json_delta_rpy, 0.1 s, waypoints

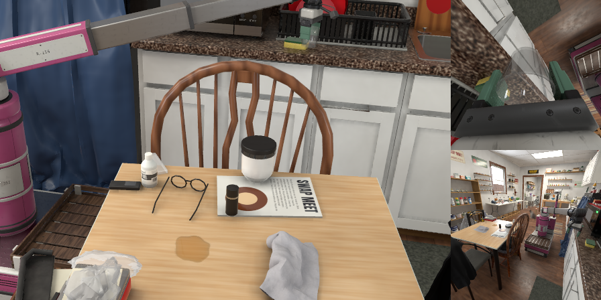R 1044 493 986, 0 0 -100, -38 -92 0, 70. Camera 1086 -1605 1533, -15 88 -46, 98 18 3

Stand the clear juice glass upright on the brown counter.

{"arm": {"position": {"x": 16.0, "y": 54.5, "z": -11.2}, "rotation": {"roll": 0.3, "pitch": -0.3, "yaw": 4.5}, "grip": 0.63}}
